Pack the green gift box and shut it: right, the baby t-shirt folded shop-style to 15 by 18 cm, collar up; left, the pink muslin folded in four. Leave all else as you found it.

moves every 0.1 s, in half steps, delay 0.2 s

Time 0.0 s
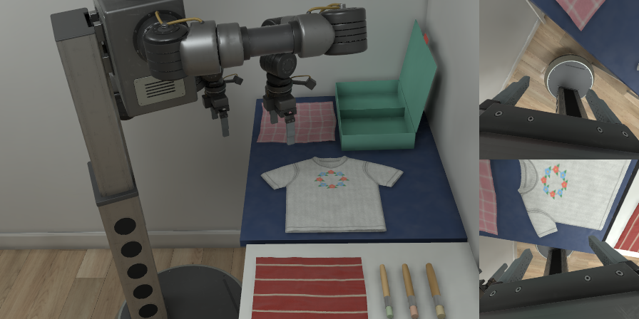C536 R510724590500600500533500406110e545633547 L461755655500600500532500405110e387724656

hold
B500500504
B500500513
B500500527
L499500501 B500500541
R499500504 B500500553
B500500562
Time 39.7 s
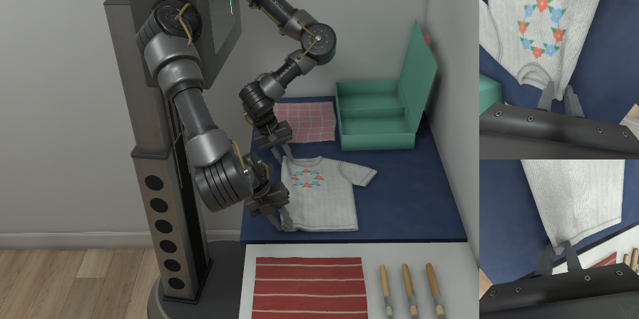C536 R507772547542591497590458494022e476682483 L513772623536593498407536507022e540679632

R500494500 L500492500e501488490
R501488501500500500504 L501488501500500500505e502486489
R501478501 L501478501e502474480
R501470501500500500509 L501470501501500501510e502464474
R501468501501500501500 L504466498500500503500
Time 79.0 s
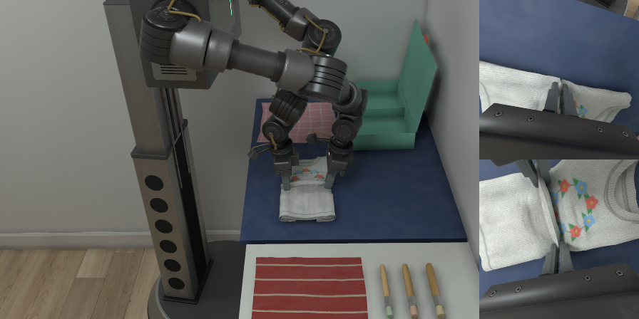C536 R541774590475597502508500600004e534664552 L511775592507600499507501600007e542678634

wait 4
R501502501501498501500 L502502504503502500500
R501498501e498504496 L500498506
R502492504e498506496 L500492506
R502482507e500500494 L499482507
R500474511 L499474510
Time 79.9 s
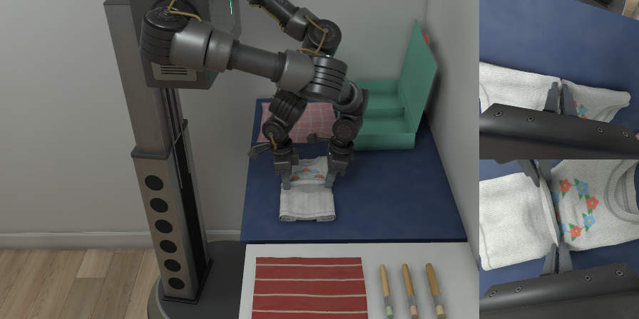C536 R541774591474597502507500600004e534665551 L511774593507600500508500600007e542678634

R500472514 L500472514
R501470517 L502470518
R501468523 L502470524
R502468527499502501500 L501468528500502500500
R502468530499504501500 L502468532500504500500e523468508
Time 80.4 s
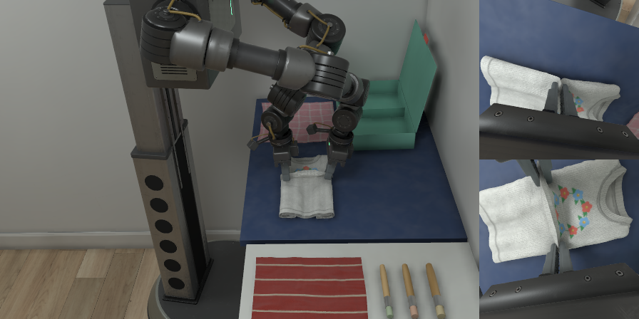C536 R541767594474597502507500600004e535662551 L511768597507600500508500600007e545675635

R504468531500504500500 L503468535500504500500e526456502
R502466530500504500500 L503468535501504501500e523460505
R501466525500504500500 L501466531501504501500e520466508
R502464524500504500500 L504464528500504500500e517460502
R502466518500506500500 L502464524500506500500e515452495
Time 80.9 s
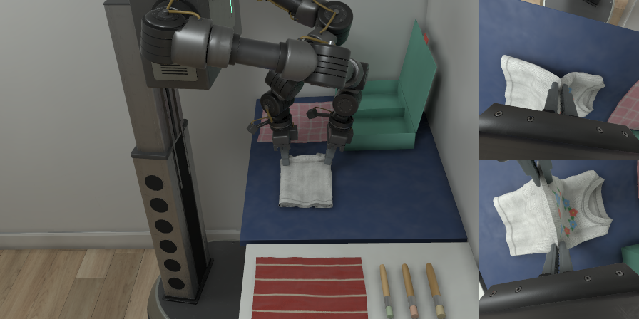C536 R542759601474597502510500599004e537657555 L512759605507600500511500599007e551667638

R502466513500506500500 L503466520501506501500e513456495
R502478507 L500478511
L500492503500502500500
R499500501 L500500500
hold
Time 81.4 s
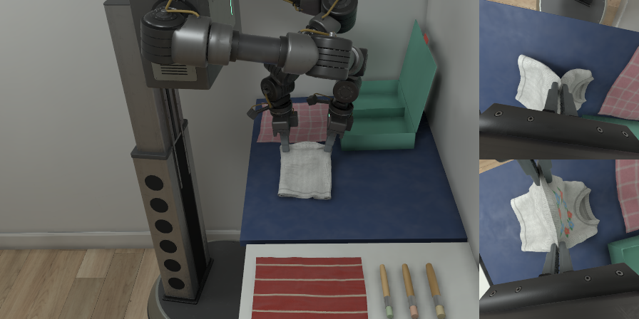C536 R543751605475597504514500599004e538652555 L513752610507600499515500599007e555657638

hold
hold
R500480503500504500500 L500482506500504500500
R500462506500510500500 L499462513500506500500
R502452507499512501500 L502452518500510500500
R502456507499512501500 L502456518501512501500e511448500
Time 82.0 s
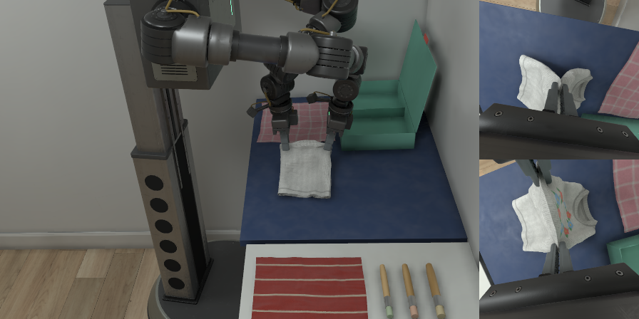C536 R543749606475597504516500599004e538652555 L513749610507600499516500599007e555656638

R503456506500512500500 L505458518501512501500e510436495
R503456503500512500500 L506458517500514500500e508438497
R501460499500514500500 L505460513500514500500
R501462496501516501500 L506462511500516500500
R504464493500518500500 L507462510500518500500
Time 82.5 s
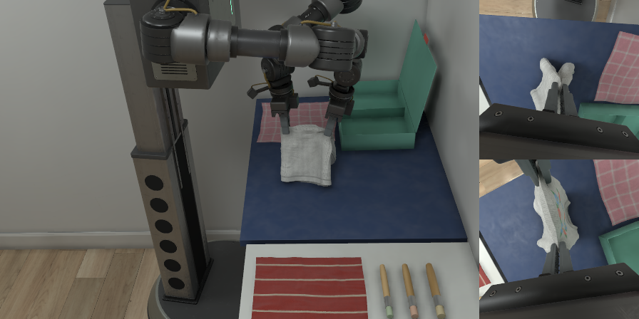C536 R543738607475597507526500596004e539645552 L514738615507600498527500596007e558642638

R505464489500520500500 L512464508500520500500
R507466484500522500500 L517466505500522500500
R511466480499526501500e496472466 L523466505500526500500
R512466476499528501500e496460466 L527466503500530500500
R515466473500532500500e497464459 L531466502500532500500
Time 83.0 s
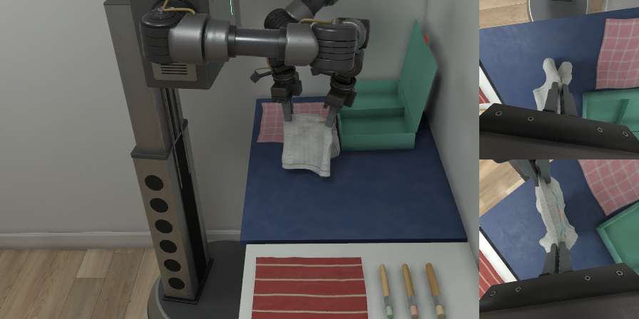C536 R544728604477597511543500590004e539640544 L517729617506600497543500590007e561633641

R516466471500534500500 L535466500500534500500
R517470470501536501500 L539470496500536500500
R517474467501536501500 L544472494500536500500
R519476465500536500500 L545474493500536500500
R516478468500536500500 L545478493500536500500
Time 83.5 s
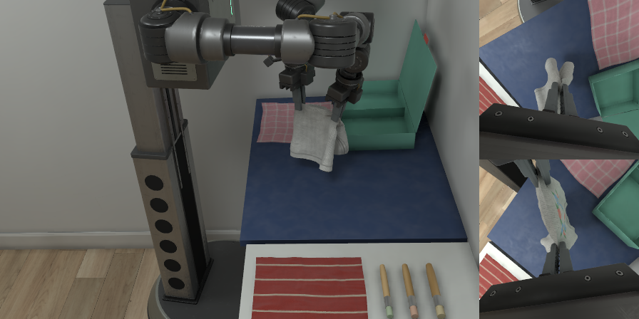C536 R548720597480596518567500574004e537633534 L526720617505600495567500574007e565625651

R515482473500532500500 L541484494500532500500
R509490481500520500500 L527490495500522500500
hold
R500500500499502501500
hold
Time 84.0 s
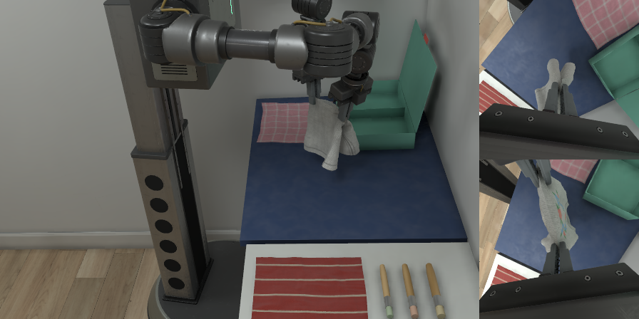C536 R552716590486596522584500555004e534632523 L535716615503600495584500555007e567620661

hold
hold
L500500500
hold
hold
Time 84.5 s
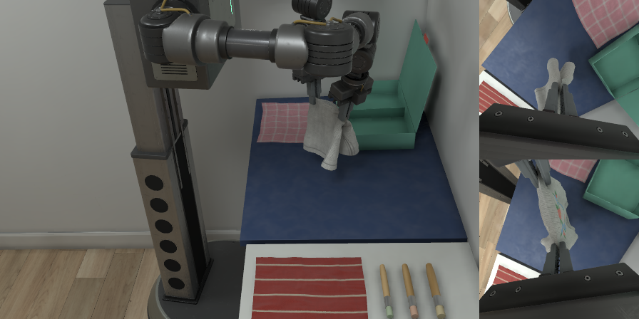C536 R552716590485596522584501555004e534632524 L535716615504600495584500555007e567620661

hold
hold
hold
hold
hold
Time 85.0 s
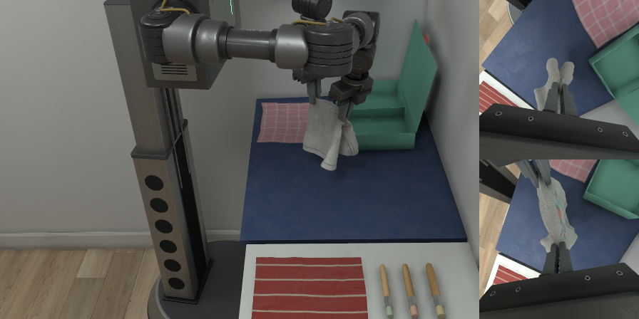C536 R552716590485596522584501555004e534632524 L535716615504600495584500555007e567620661

hold
hold
hold
hold
hold
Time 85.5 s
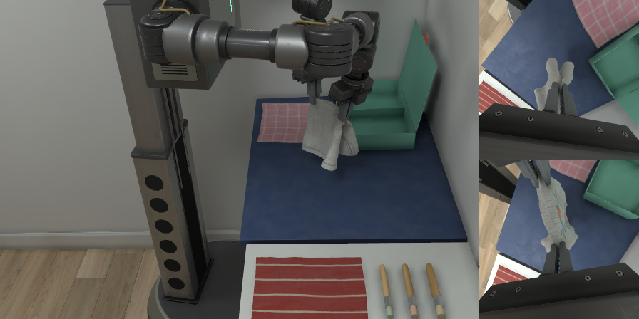C536 R552716590485596522584501555004e534632524 L535716615504600495584500555007e567620661

hold
hold
R501498496500502497500 L503500500499502499500
R504498493501506496500 L508498497500504497500
R508496486501512496500 L517496494501512496500
R509496481501516496500 L527496489503518494500
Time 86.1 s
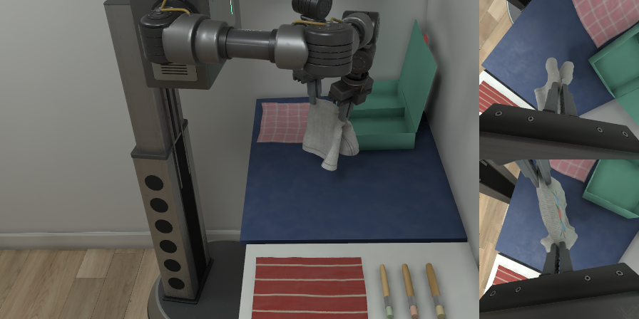C536 R552716590486597522584500554004e534632523 L536716615504600494584500554007e567620661

R513496474503522494500 L535496486503522494500
R515496473504526493500 L539496485503526494500
R516496471504528493500 L542494485504528493500e496484493
R516496474504528493500 L543494483503528491500e496484493
R516494474503526491500 L543494480503526491500
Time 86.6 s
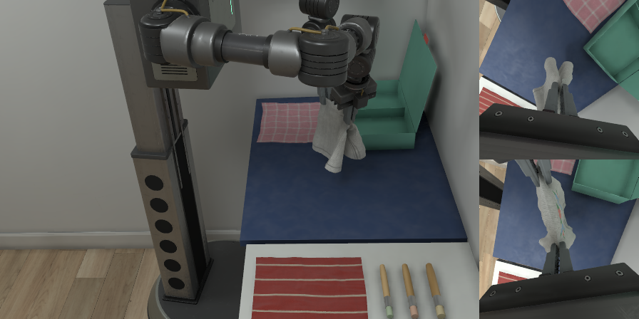C536 R555715584495597526592494538004e531633516 L544715612508600495592495538007e567619661

R516494474503526491500 L545496482503526491500
R516494474503526491500 L545496482501526490500
R518496475503528491500 L545496482501528490500
R516496477500528492500 L545496479500528492500
R516498477500526492500 L543496477500526492500
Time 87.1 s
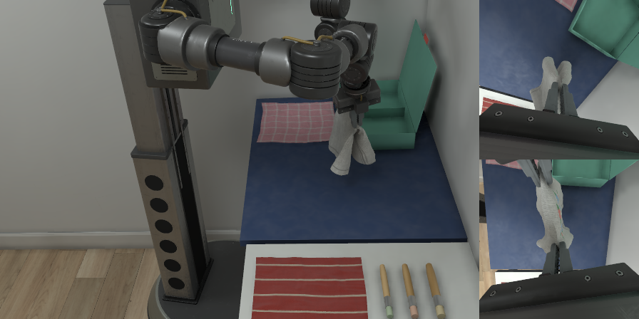C536 R560713576510596527598486512004e525635505 L556714607515599495598486513007e566616659

R516498477500526492500 L545496479501526490500
R516498477500526492500 L545496479500526489500
R516496477500528492500e493496490 L546496475498528490500
R516496480498526490500e494494489 L545496476498526490500
R518496481498526490500e496498493 L545496476498526490500
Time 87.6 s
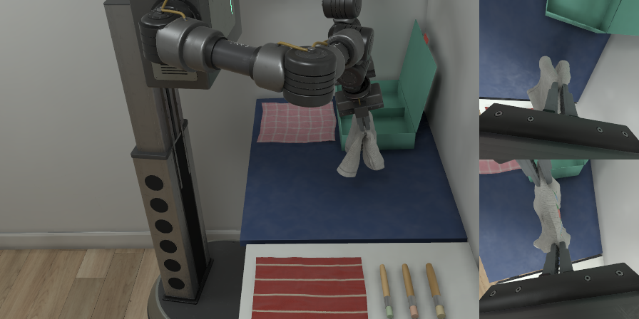C536 R564713571522595524597479492004e522635502 L567713601520597491597479492007e566615658

R518498481498526490500e497500494 L545496476498526490500
R518498481498528490500 L546498475497528492500
R518498481498528490500 L546498472495528490500
R519496482495526490500 L547496473497526489500
R521498484495526490500 L544496473497526489500
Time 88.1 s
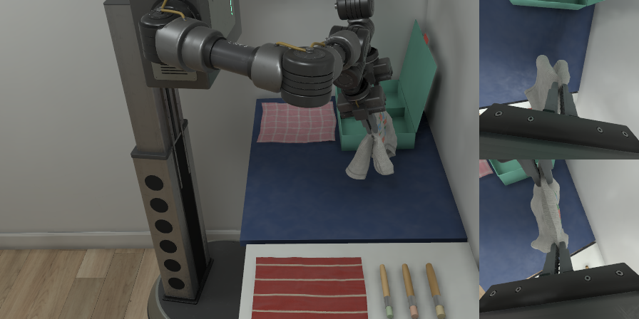C536 R569712565536592515590470467004e521635501 L580712594525595483590470467007e566615659

R521498484495528490500 L544496470495526490500
R519498485494526492500 L543498472494526492500
R518498487494524492500 L540498475494524492500
R517498488496520493500e516480521 L535498478496522493500
R513500493497516494500e513476521 L525498482497516494500
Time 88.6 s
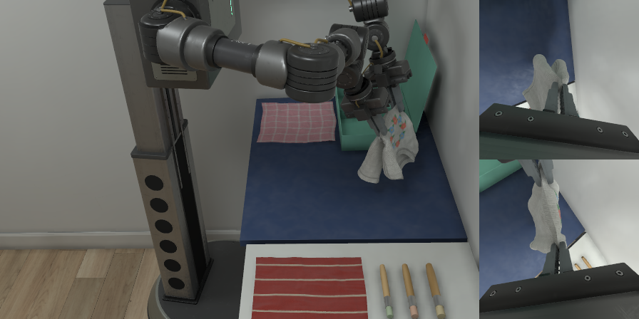C536 R574712561544590503579462451004e524634504 L590712587528593474579463451007e566617658

R508498494497510497500e509478517 L514500488497510497500
Re506490508
L501498499
hold
hold
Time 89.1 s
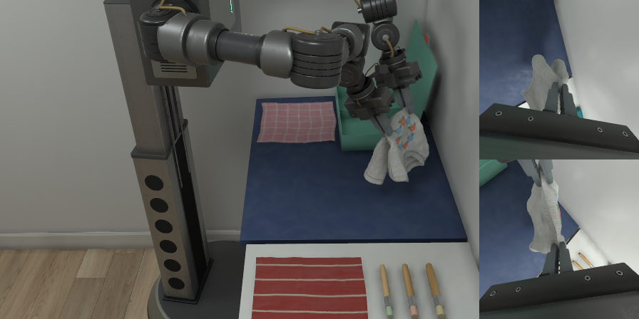C536 R576712560547588496572459444004e526630508 L595712584528591469572459444007e566618658

hold
hold
hold
hold
hold
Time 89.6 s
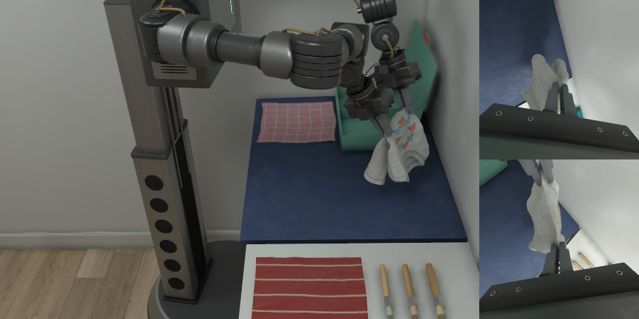C536 R576712560547588496572459444004e526630508 L595712584528591469572459444007e566618658

hold
hold
hold
hold
hold
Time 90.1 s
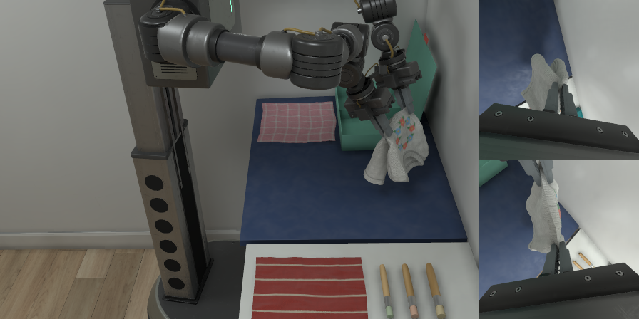C536 R576712560547588496572459444004e526630508 L595712584528591469572459444007e566618658

Le494484492
Le488470481
Le484460474
Le482460472
Le481462468
Le484472474
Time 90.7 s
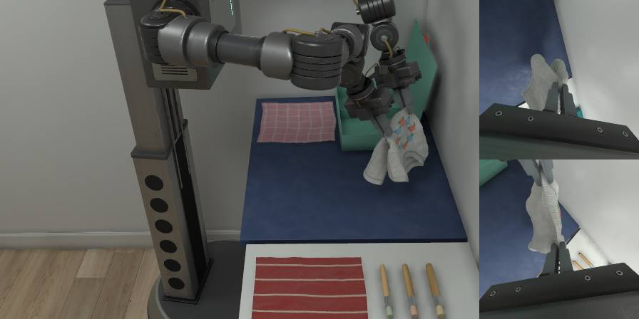C536 R576712560547588496572459444004e526631508 L595712584528591469572459444007e564613655

hold
hold
hold
hold
hold
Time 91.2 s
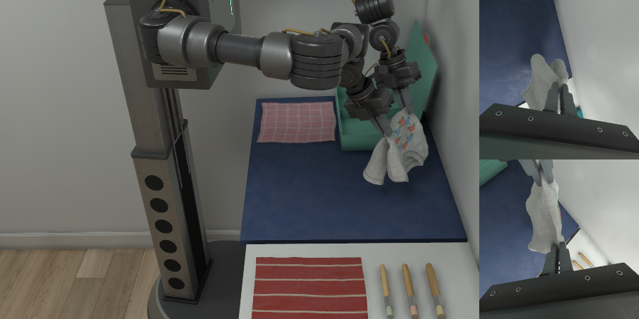C536 R576712560547588496572459444004e526631508 L595712584528591470572459444007e561607650

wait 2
B500500501
B500500508
B500500521
R500500503 L500500503 B500500535
L502500507 B500500548
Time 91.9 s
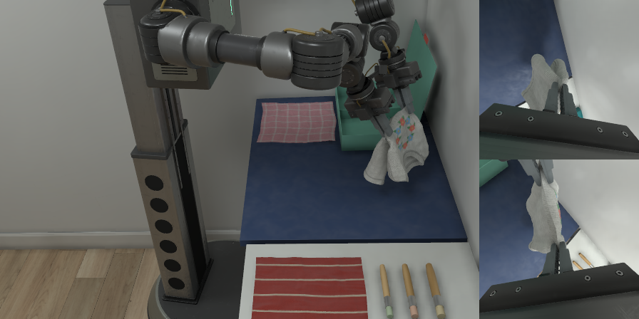C536 R576712561547588496573459445004e527631509 L595712585528591470573459445007e561607651

R502500507 B500500558
R500498506500500500500 L500500506 B500500566
R500498503 B500500571
R499498501 L499498501 B500500574
B500500574
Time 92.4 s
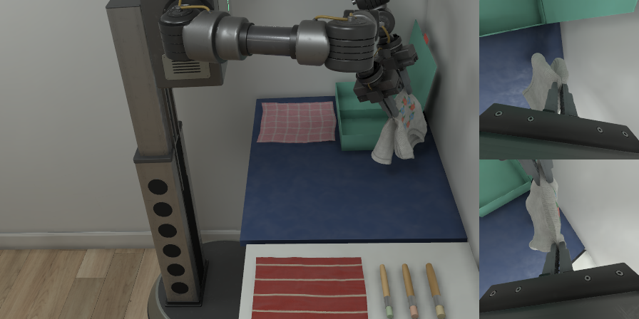C536 R586712587547588505582459459004e547631526 L600712614533591475582459459007e554607673

B500500572
B500500567
B500500558
B500500547
R500500494 L500500494 B500500535
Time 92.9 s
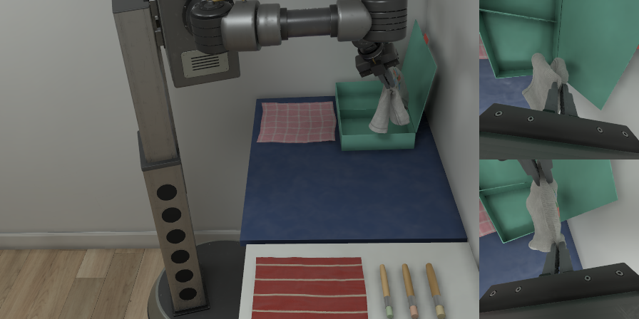C536 R591712630543588519590459485004e573631563 L596712660539591486590459485007e534607705

B500500521
L500500494 B500500508
R501500496 L501498496
hold
hold
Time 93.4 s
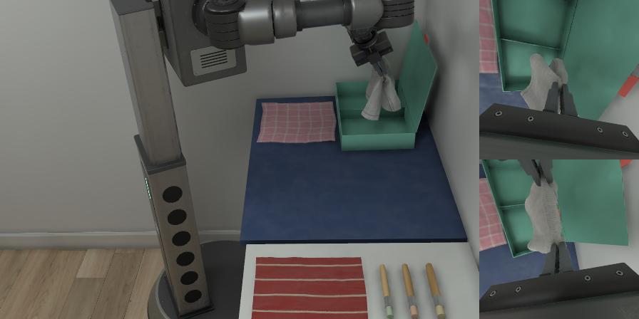C536 R590712643541588523591459493004e577631572 L592712674540591490591459493006e528607711

L499500501
R499498501 L499500501
hold
hold
hold
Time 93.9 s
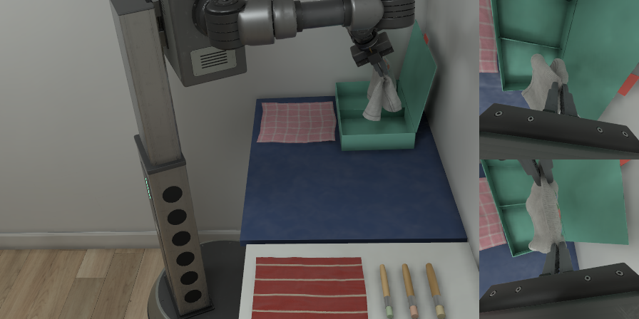C536 R590712643542588523591459493004e577631572 L592712673540591490591459493006e528607711

hold
hold
hold
R500502500 L500502500
R503506500 L504506498e503514506
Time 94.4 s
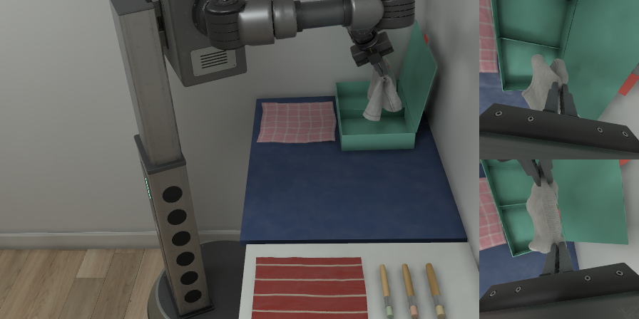C536 R590712643541588523591459493004e577631572 L592712673540591490591459493006e528607711

R508514500 L508514500e504524507
R513522501 L513522501e507536507
R516528501 L517528499500500497500e507542507
R518530501500500497500 L518530501e507546507
R518532498 L518530498500498497500e506550508
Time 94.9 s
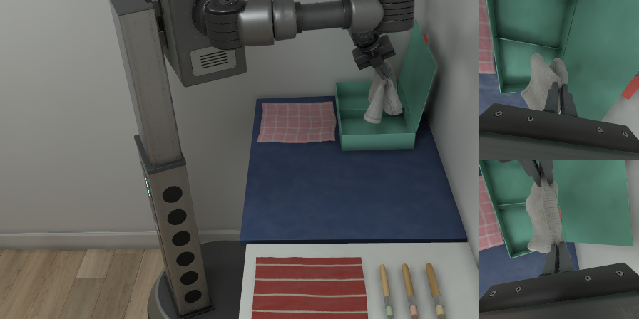C536 R592715643541588523591459493004e577633572 L594715673540591490591459493006e529612712

R520530499500498497500 L520528499500498497500e506550505
R520528499 L520528499e503548506
R520528499500500497500 L518530501500500497500e502550507
R520528499 L520528499e502552504
R520528499500500497500 L521528501500500497500e503548497
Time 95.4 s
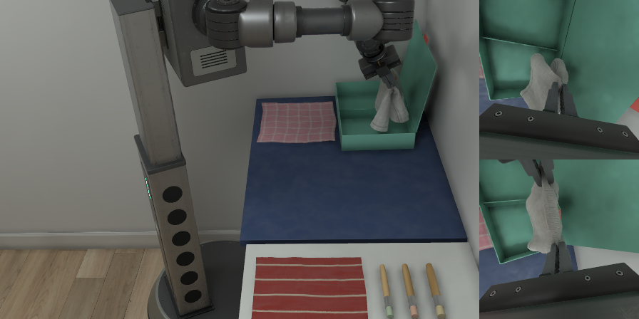C536 R598724643543587522590457493004e576639571 L600724673542590490590457493006e531627713

R518526498e500512497 L520528499500500497500e503538491
R520524497501500496500e497520494 L521524498500500494500
R518524498e497518497 L520524497
R518526498500500497500e498520496 L520524499
R520520499500498497500 L518522498500500497500
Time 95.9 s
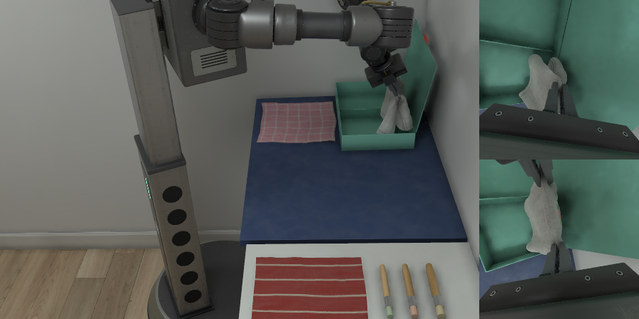C536 R603731642545586522589455493004e576644570 L605731673545589490589455493006e531636711

R517518499500498497500 L517518499
R513512498500500497500 L513512498500498497500
R506508500 L508506500
L501502501500500497500
hold
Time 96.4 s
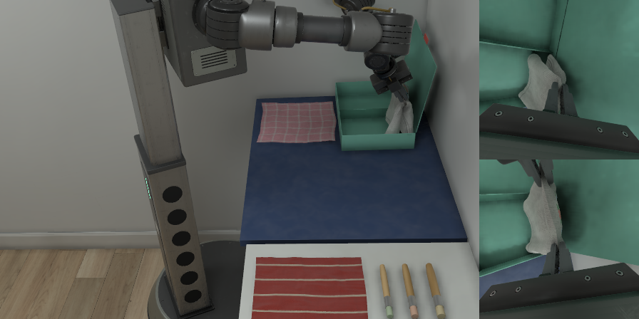C536 R606735642547585523588453493004e575647570 L609735672546588490588453493006e531641707

hold
hold
hold
hold
hold
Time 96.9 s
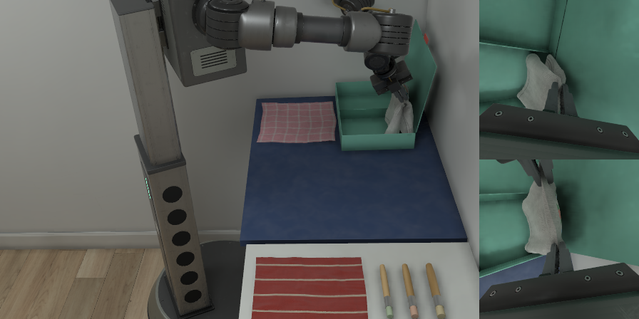C536 R607735642547585523588453493004e575648570 L609735672547588490588453493006e531641708

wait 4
R500500500
Re500496503 L500502500e500500494
R500502500e497492503 Le498500493
Re496490504 Le498498490
Re496490504 Le498496490
Re496488504 Le498494487
